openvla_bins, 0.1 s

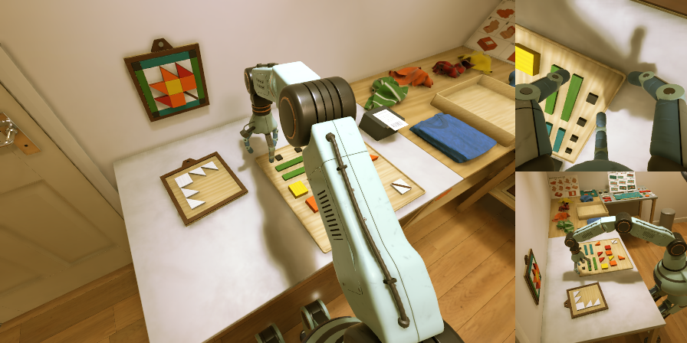R 27 -77 843, 9 76 64, -35 -58 73, 90, tips 0 -58 147, 44 25 147, -44 25 147. Base. Camera 664, 0 -64 -77

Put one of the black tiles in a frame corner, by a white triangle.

137 131 133 125 125 123 129 128 130 128 126 126 128 130 127 128 128 128 128
